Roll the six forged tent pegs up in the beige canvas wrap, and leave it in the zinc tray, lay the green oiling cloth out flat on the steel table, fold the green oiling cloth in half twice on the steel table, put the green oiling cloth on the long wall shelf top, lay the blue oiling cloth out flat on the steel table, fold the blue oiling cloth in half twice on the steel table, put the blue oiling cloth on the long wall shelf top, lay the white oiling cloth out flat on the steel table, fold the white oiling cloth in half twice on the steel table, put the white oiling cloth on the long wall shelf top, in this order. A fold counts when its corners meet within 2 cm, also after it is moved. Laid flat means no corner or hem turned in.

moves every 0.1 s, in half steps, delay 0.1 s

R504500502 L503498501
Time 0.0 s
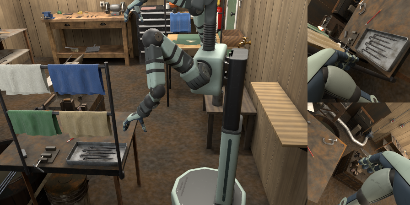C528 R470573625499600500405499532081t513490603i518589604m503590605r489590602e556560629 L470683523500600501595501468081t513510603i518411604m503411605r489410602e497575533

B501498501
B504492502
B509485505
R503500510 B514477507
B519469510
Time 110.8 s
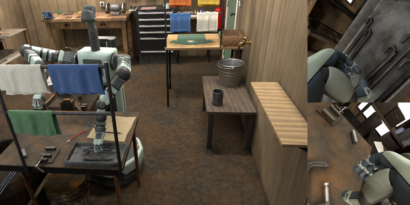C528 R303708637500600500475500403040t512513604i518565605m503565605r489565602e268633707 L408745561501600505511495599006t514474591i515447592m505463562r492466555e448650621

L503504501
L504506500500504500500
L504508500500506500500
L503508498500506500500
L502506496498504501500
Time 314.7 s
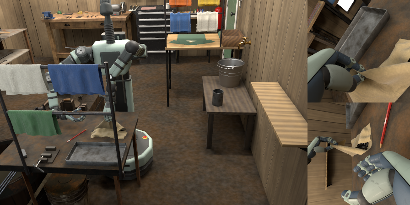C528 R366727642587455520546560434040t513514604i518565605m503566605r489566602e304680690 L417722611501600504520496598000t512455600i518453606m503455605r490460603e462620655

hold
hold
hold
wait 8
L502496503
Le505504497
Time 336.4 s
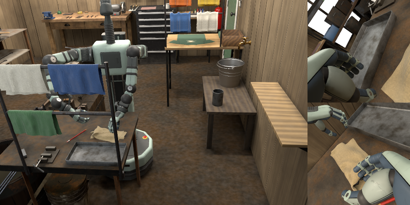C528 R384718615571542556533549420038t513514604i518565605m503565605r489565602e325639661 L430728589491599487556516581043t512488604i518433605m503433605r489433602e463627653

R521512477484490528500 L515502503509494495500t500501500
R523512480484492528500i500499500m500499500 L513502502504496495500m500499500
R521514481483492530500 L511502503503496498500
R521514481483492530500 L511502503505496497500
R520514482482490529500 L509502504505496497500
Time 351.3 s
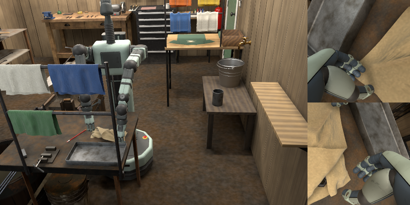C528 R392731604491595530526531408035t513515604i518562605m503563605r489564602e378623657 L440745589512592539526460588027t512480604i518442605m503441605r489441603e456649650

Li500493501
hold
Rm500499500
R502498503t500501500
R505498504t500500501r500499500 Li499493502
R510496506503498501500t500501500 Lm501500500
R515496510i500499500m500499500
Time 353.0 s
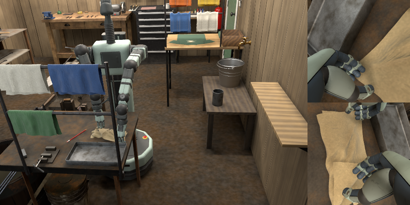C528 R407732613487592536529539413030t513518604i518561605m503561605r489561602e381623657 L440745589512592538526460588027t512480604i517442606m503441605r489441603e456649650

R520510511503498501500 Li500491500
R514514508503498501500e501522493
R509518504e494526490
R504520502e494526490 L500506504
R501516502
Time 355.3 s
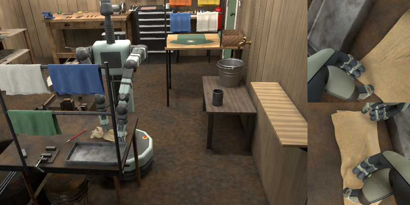C528 R411740616486591538530541414030t513518604i518561605m503561605r489561602e382631655 L440745589512592538526460588027t512480604i518441605m503441605r489441603e456649650

R498500501
R496500500
R492502498
R485502494
R482502492
R482500492
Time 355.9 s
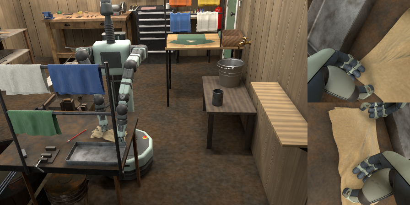C528 R409741615486591538530541414030t513518604i518561605m503560605r489561602e381631655 L440745589512592538526460588027t512480604i518441605m503441605r489441603e456649650

R480500493
R480500493
R479500491m500501500
R479500491
R477502492m500502500
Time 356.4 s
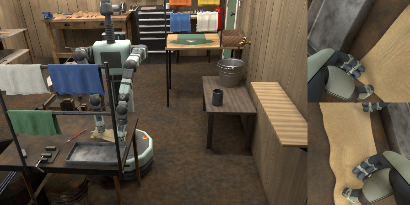C528 R404740613486591538530540414030t513518604i518560605m504560605r489561602e378631654 L440745589512592538526460588027t512480604i518441605m503441605r489441603e456649650

R477502492m500502501
R480502493i499501500
R480502493 Li500492502
R477504492i499502500m499502501
R477506492m499503501
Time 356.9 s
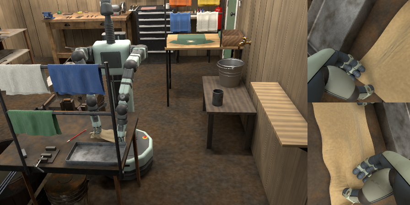C528 R399740610486592538531540414030t513518604i517559605m504560605r489561602e375631653 L440745589512592538526460588027t512480604i518442606m503441605r489441603e456649650

R478506494 Li500491501
R481506495i500503501
R486506496i500504501
R491506500 Li500491500
hold
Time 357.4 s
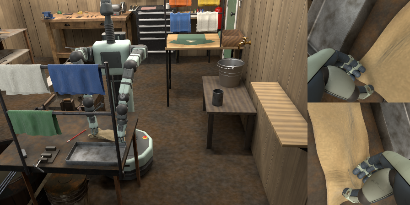C528 R395741608486592538531540414032t513518604i517561605m503563606r489561602e372632653 L440745589512592538526460588027t512480604i518442606m503441605r489441603e456649650

Ri501502500
Rm500499500
hold
Ri500499500m500498499
hold
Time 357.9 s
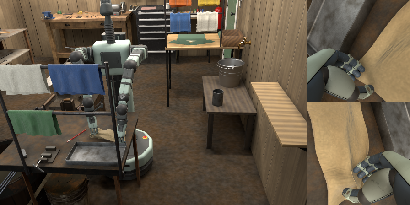C528 R395741608486592538530540414032t513518604i518563605m503562605r489561602e372632653 L440745589512592538526460588027t512480604i518441605m503441605r489441603e456649650

R499502503500500500500t500502500i500498500m500496500r500497500
R500502500496500498500t500501500i500499500m501500500
R502502499494500497500t500508499i500495500m500498500r500496500
R502502496t500501500i500498500m500497500r500498500
R502502495t500503500i500495500m500495500r500495500 Li501491501
R502502495t500502501i500495500m500495500r500495500
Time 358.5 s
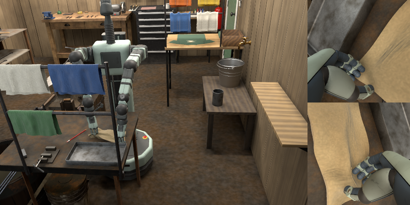C528 R395741608487593535531537412025t513522604i518560605m503559605r489557602e372632653 L440745589512592538526460588027t512480604i517441605m503441605r489441603e456649650

R502502496t500506500i500495500m500495500r500494500
R502502496t500504500i500495500m500495500r500495500
R502502495t500505500i500494500m500495500r500494500
R502504495t500504500i500494500m500495500r500494500
R502502496t500504500i500494500m500495500r500494500
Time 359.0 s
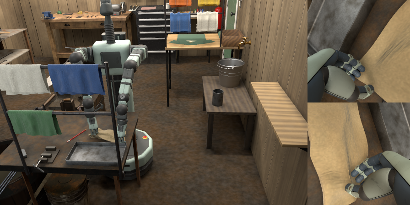C528 R395742606487593535531537412011t513528605i518551606m503550605r489548602e372634652 L440745589512592538526460588027t512480604i518441605m503441605r489441603e456649650

Rt500505500i500494500m500495500r500494500 Li500491502
Rt500505500i500493500m500495500r500494500
Rt499505500i500492499m500494500r500495499
Rt499506500i499492498m500494500
Rt499507499i499493498m500493499 Li500491501
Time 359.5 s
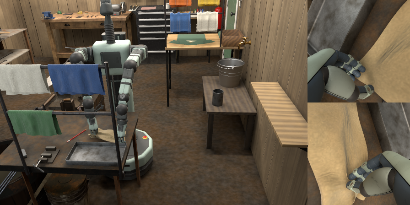C528 R396742605487593535531537412000t513531605i518544606m503544606r489539602e373634652 L440745589512592538526460588027t512480604i518442606m503441605r489441603e456649650

Rt500510499
Rt501515495i499493497m501494497
Rt502525489i498488494m501493495
Rt504533484i497482491m501491495
Li500491500
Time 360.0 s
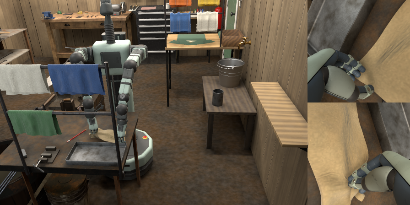C528 R396742605487593535531537413000t511537605i518540605m503539605r489538602e373634652 L440745589512592538526460588027t512480604i518442606m503441605r489441603e456649650

Rt505527486
hold
Li500491501
hold
R500500500
R497500499
R494502497
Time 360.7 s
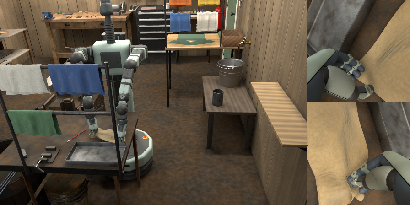C528 R396742605487593535531537413000t512541604i519538604m504539606r489538602e373634652 L440745589512592538526460588027t512480604i518441605m503441605r489441603e456649650

R489502493
R488500491 Li500491502
R487500489
R487504489
R487506489
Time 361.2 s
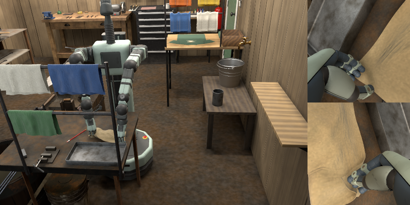C528 R393742603487593535531537412000t512541604i519538604m504539606r489538602e371635652 L440745589512592538526460588027t512480604i517441605m503441605r489441603e456649650

R489506488 Li501491501
R488506486
R488506486
R488506486
R488504486
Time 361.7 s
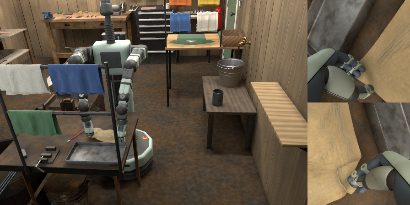C528 R389744599487593535531537413000t512541604i519538604m504539606r489538602e369640651 L440745589512592538526460588027t512480604i518442606m503441605r489441603e456649650

R489506488 Li500490501
R489504485
R489502485
R488502486
R489502488
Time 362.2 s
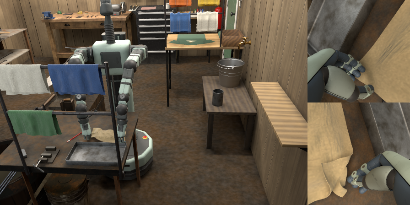C528 R386746595487593535531537413000t512541604i519538604m504539606r489538602e368643650 L440745589512592538526460588027t512480604i518442606m503441605r489441603e456649650

R489500485
R489498485
R490500487t500496500i499503501m499503500r500504500
R491500489i500504501
R494500494t500496500m498503500
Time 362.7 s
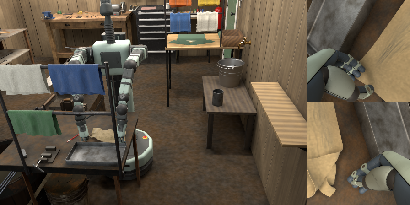C528 R383746591487593535531537413000t512540604i519540605m504540606r489539602e367646650 L440745589512592538526460588027t512480604i518442606m503441605r489441603e456649650

R496498498t500498499i501500500m499501500
R497498499t500501499i500499500
Rt500502499i500498500 Li500490500
hold
Rt500499500i500499500
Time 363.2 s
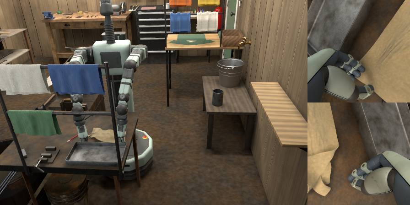C528 R382746590487593535531537412000t511539603i519542605m502542606r489542602e367647650 L440745589512592538526460588027t512480604i518441605m503441605r489441603e456649650

hold
Li501491502
Rt500500499
hold
Rt500501500
Rt500501500i501500500
R502494503497500499500t500499500i501502500m499502500r500502500
R502488508495502498500t499495500i501504501m499503500 Li500491501
R502480512492504498500t499490501i500509502m499507501r500506500
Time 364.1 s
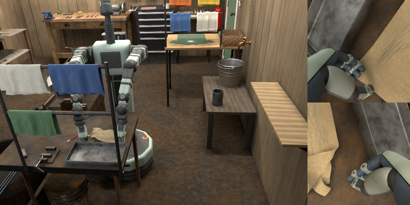C528 R382745590488593534531536412000t511538602i520541605m502543605r489543602e366645650 L440745589512592538526460588027t512480604i518441605m503441605r489441603e456649650

R503472517489508497500t500495501i500507502m500503501r500502500
R506468519484510495500t501494501i500508501m500504500r500505500
R508468523481512495500t501498501i500504500m501501500r500502500
R509468527479516496500t501496500i500506499m501504499r500505500
R512468530476516495500t501500501i500505500m501501500r500501500
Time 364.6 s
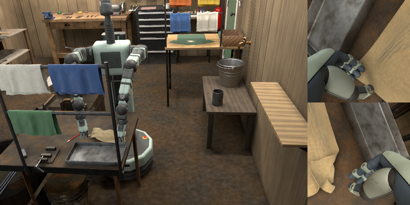C528 R383739594493597523525525406005t511529604i519546607m502548606r489548602e364633652 L440745589512592538526460588027t512480604i518441605m503441605r489441603e456649650

R517470530476516495500t501497500i499507499m501504500r500504500
R517476530476516495500t501499500i499503499m501502500r500501500 Li500491502
R518486529477514497500t501496500i499504499m501504499r500504500
R518494529476514498500t501499500i499501499m500501499r500501500
R519498526474514499500t501496500i500504500m500504500r500504500
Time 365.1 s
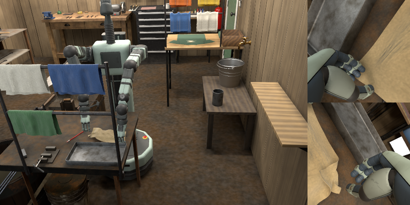C528 R388732602499600500510500401015t512526604i518553605m504553605r489553602e366623655 L440745589512592538526460588027t512480604i517441606m503441605r489441603e456649650

R519500526474516499500i500502500m500503500
R520502528475516500500t500494500i500505500m500506500r500506500
R521502525475514500500t500497500i500502500m500502500r500503500 Li501491500
R520504523478512501500t500495500i500505500m500504500r500505500
R518504520482510501500t500498500i500502500m500502500r500502500
